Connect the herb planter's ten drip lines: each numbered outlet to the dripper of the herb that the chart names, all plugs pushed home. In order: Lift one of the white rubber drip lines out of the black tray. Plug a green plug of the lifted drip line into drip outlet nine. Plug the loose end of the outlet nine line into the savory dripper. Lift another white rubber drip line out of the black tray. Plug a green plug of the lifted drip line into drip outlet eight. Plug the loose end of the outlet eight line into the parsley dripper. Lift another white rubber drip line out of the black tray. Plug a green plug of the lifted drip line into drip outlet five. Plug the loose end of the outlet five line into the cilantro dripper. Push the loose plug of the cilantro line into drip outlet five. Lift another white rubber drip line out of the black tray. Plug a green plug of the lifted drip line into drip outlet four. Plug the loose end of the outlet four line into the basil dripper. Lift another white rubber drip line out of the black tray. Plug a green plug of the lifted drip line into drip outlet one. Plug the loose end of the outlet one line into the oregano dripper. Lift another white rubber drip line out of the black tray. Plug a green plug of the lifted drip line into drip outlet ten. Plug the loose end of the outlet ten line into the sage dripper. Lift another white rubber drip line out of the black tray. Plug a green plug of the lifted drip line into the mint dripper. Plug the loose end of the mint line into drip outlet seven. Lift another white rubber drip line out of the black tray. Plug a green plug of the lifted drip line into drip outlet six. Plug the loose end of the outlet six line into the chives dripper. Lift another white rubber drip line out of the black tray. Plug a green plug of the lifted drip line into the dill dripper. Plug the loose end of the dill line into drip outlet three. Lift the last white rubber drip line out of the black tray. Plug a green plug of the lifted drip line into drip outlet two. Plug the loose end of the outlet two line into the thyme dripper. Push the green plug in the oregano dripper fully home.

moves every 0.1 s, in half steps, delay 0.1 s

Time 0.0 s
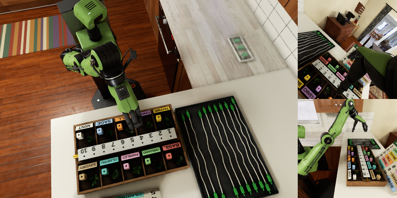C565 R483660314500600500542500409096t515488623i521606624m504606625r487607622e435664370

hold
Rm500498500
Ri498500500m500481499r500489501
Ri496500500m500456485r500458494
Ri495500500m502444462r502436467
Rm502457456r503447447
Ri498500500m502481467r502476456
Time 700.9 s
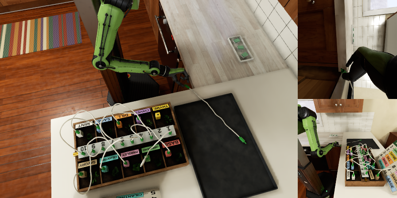C565 R551753394560559446575480563013t515528625i515568626m506544574r490541566e435704405

R496506492505494478500
R504510490502498486500
R512512488
R516512490
R512508494
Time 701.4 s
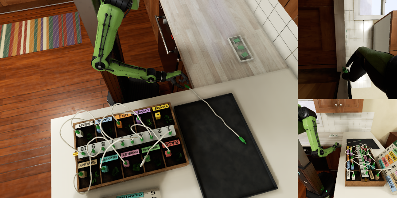C565 R552755392570551450570468564013t515528625i515568626m506544574r490541566e437705403

hold
R500500500500500500500
R500498502
Rt500504500i500497500
Rt500505500i500496500
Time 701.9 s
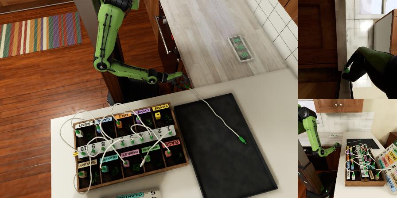C565 R553756391569551449570468564013t515528625i515568626m506544574r490541566e438705403

R500500500t500505500
Rt500505500i500496500
Rt500505500i500496500
Rt500505500i500496500
Rt500505500i500496500
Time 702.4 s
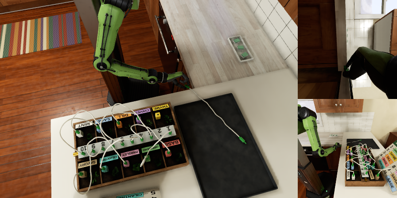C565 R553756391569551449570468564002t515535625i516562626m506544574r490541566e438705403

Rt500502499i500498499
Rt500506497i501493497m500500498r500500498
Rt501510496i502489496m500500497r500500497
Rt501511496i502489496
Rm500500497r500500497
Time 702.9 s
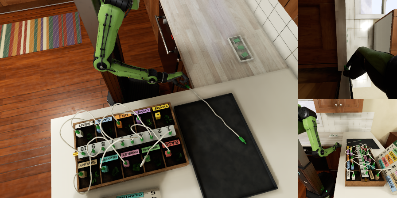C565 R553756391569551449570468564000t515537624i516560625m506544572r490541564e438705403

Rm500500497r500500497
Ri501489497m500500497
Rm500500497r500500497
hold
Rm500500497r500501497
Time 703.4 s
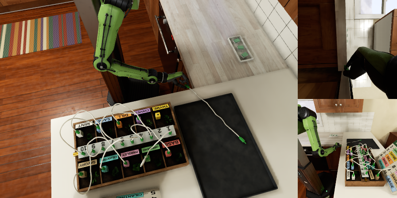C565 R553756391569551449570468564000t515537624i516560625m506544568r490541560e438705403

R498500502
R488496510
R478494518500498500500m500500497r500501498
R471492525
R467494527
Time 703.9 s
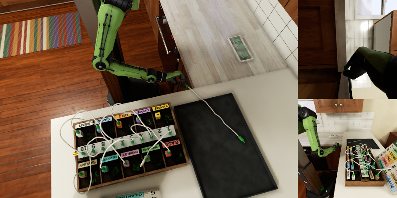C565 R550755394570551450570468564000t515537624i516560625m506544565r490542557e434704405

R465502525
R465508525
R463512523
R462516521
R466516521
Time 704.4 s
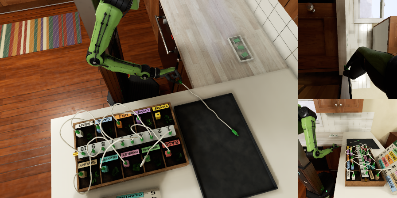C565 R541757401570551450570468564000t515537624i516560625m507544563r490543556e427702412

R470512517500502500500
R482506510
hold
hold
hold
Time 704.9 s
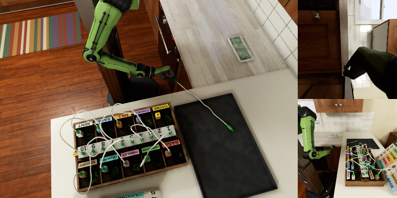C565 R536759404569551449570468564000t515537624i516560625m507544563r490543556e425701415

hold
Rt501508498i501492498m500501499
Rt500503499i500497499m500501500
Rt500499500i500501500m500499500
Rt500498500i500502500m500499501
Rt500497500i500503500
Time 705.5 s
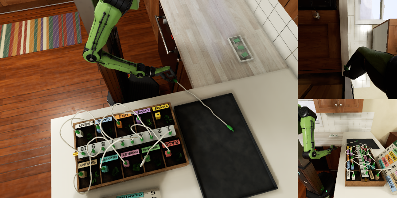C565 R536759404569551449570468564002t515535624i515562626m507544563r490543556e425701415

Rt500496500i499504500
Rt500491500i499507500m500501504r500499504
Ri499505500m500500504r500499505
Ri500503500m500500508r500499505
Rr500499505
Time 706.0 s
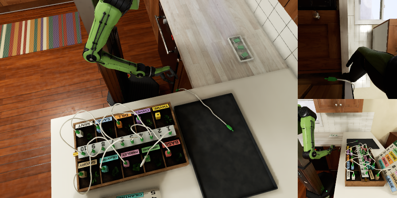C565 R536759404569551449570468564015t515526624i515569626m507544568r490541561e425701415

Rm500500505r500499505
hold
R502502500500500502500m499500502
R514512498504504510500r500500501
R528520493506506520500
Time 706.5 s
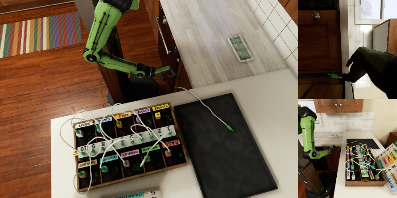C565 R537760403567554449572469563015t515526624i515569626m506543573r490540566e426701415

R536526491509510528500m500500501
R536526491511512530500
R532522493511512532500
R528518493511512532500
R524514493511514532500
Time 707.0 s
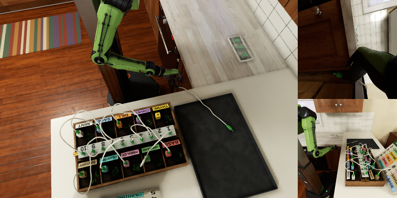C565 R545767401545574449584485553015t515526624i515569626m506543574r490540566e436706414

R520512494511514530500
R516506496509514530500
R512502498509514530500
R510498498509514532500
R506496498509516532500
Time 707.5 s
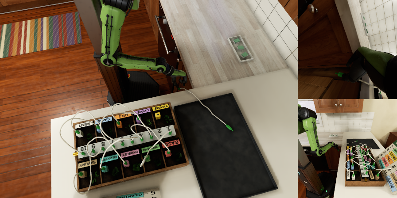C565 R547769400516587453591505541015t515526624i515569626m506543574r490540566e447710414

R502490500509516530500
R498486502509516530500
R496480502509516530500
R496478502507516528500
R494478502507514524500
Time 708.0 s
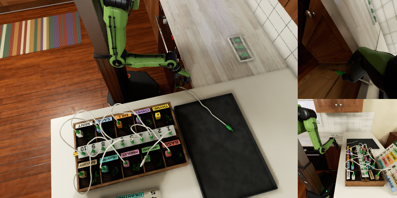C565 R546765401486591460592527529015t515526624i515569626m506543574r490540566e459712414

R492480504504512520500
R494484504504508516500
R496488502502506512500
hold
R500498500
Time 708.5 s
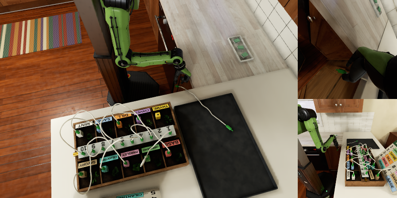C565 R544761401472589464590538523015t515526624i515569626m506543574r490540566e464713414

R500498500
hold
hold
hold
hold
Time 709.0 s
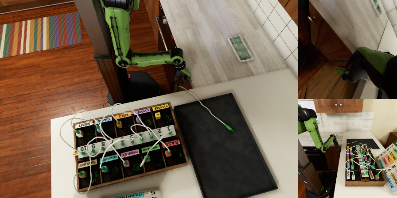C565 R544761401472589464590537523015t515526624i515569626m506543574r490540566e464713414

R500508498502506498500
R500518496502512498500
R498524494502510498500
R496524494502506498500
R492524492500504498500
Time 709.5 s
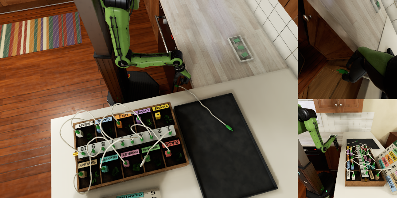C565 R543766400471590467592536518015t515526624i515569626m506543574r490540566e464713413

R492520492
R496512496
hold
hold
hold
hold
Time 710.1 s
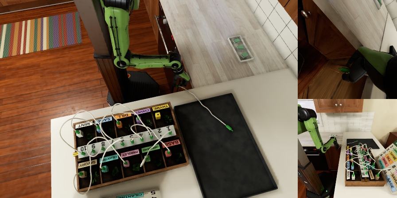C565 R543768400471590467592535517015t515526624i515569626m506543574r490540566e462713413

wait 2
Rt500504500i500493499
R500498500
Rt500504500i500494500
Rt500504500i500496500
Ri500496500
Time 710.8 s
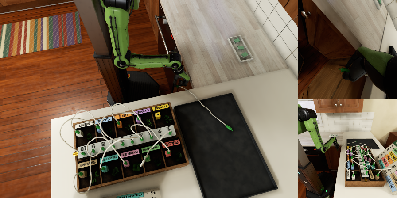C565 R543768400471590467592535517008t515530624i515562626m506543574r490540566e462713413

Rt500504500i501495500
Rt500504500i501495500
Rt500504500i501495500
R500496500t500502499i500497499
R502474498498500500500t501509497i501491496m500500498r500500498
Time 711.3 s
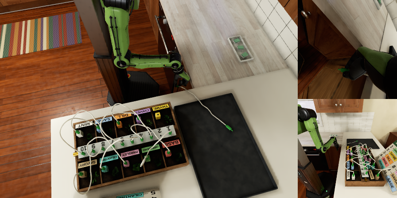C565 R543768399471590467592535517003t515533625i516558626m506543574r490540566e462713413

R502446498t502516495i503485494m500500497r500500497
R500420498498500500500t502519493i503484493
R498406498496502500500i503484494m500500497r500500497
R500398498496500492500i502483493m500500497r500500497
R506400496494500482500t503517494m500500497
